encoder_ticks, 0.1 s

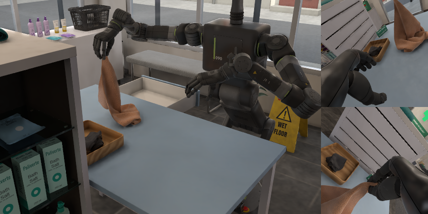R joints 65 79 -38 109 72 -64 18, 505 -411 1110, 31 -3 -95, 94 15 30, 0, tips 15 36 125, 23 50 126, 4 51 126, -12 47 121, -28 49 109. L joints 54 43 -40 124 71 -66 16, 428 63 1016, 8 -33 -94, -62 72 -31, 70, tips 14 -4 124, 21 -89 125, 4 -89 125, -13 -89 122, -28 -92 108. Torso joints 278. Base. Camera 1556 760 1557, -71 -57 -41, -62 78 0
2788,2952,1619,3283,2872,1317,2251,0,15,36,125,23,50,126,4,51,126,-12,47,121,-28,49,109,2658,2541,1598,3454,2851,1297,2226,70,14,-4,124,21,-89,125,4,-89,125,-13,-89,122,-28,-92,108,278,0,0,2048

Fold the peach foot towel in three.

2898,2836,1622,3272,2757,1166,2339,0,17,58,117,20,38,121,5,47,123,-12,47,121,-28,49,109,2584,2583,1641,3503,2792,1354,2320,70,15,-4,124,21,-89,125,4,-90,125,-13,-89,122,-28,-92,108,278,0,0,2048
